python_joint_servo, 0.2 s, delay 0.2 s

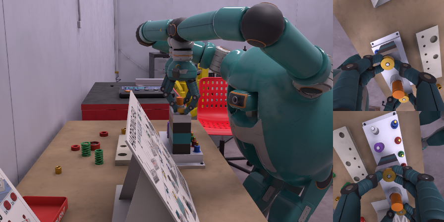R joints 124 57 -71 122 112 -92 -53, 363 -67 185, -1 -1 -100, -84 55 0, 18, tips 0 -19 144, 12 15 145, -12 17 146. L joints 131 52 -82 112 -66 85 42, 400 35 184, -1 0 -100, 71 -70 0, 18, tips 0 18 144, 12 -18 146, -12 -15 145. Torso joints 410. Base. Camera 876 960 414, -41 -89 -22, -91 41 1
right.servo_j([2.157, 0.992, -1.230, 2.126, 1.952, -1.604, -0.927])
right.gripper.move(0.018)
right.move_thumb(0.000, -0.019, 0.144)
right.move_index(0.012, 0.015, 0.145)
right.move_middle(-0.012, 0.017, 0.146)
left.servo_j([2.293, 0.916, -1.430, 1.951, -1.160, 1.490, 0.735])
left.gripper.move(0.018)
left.move_thumb(0.000, 0.018, 0.144)
left.move_index(0.012, -0.018, 0.146)
left.move_middle(-0.012, -0.015, 0.145)
torso.move(0.410)
base.move(0.000, 0.000, 0.000)

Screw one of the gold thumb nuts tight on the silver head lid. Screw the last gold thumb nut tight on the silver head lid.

right.servo_j([2.199, 1.010, -1.287, 2.130, 1.967, -1.558, -0.500])
right.gripper.move(0.021)
right.move_thumb(0.000, -0.021, 0.145)
right.move_index(0.012, 0.018, 0.146)
right.move_middle(-0.012, 0.019, 0.146)
left.servo_j([2.242, 0.903, -1.367, 1.945, -1.192, 1.539, 0.307])
left.gripper.move(0.020)
left.move_thumb(0.000, 0.019, 0.144)
left.move_index(0.012, -0.021, 0.146)
left.move_middle(-0.012, -0.017, 0.146)
